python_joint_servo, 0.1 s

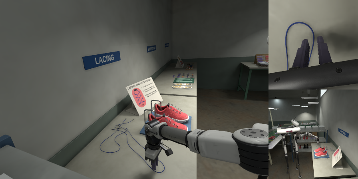R joints -35 93 106 91 88 74 -24, 779 -86 43, 0 1 -100, 53 85 1, 18. Torso joints 676. Base. Camera 837 450 639, 2 -95 -32, -100 1 -9
arm.servo_j([-0.611, 1.619, 1.849, 1.597, 1.533, 1.296, -0.412])
arm.gripper.move(0.018)
torso.move(0.676)
base.move(0.000, 0.000, 0.000)

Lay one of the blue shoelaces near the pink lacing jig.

arm.servo_j([-0.611, 1.593, 1.875, 1.591, 1.554, 1.274, -0.411])
